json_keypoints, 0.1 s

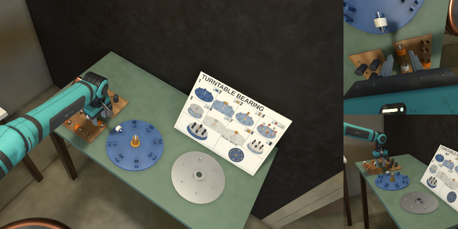R 659 149 861, 0 0 -100, -100 -7 0, 43. Camera 246 -393 1847, 53 26 -81, 60 -79 14
{"arm": {"points": [658.9, 148.8, 980.7, 690.0, 151.7, 860.6, 627.6, 147.0, 860.7]}}

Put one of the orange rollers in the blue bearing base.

{"arm": {"points": [658.5, 149.1, 960.4, 689.5, 152.0, 840.3, 627.1, 147.3, 840.4]}}
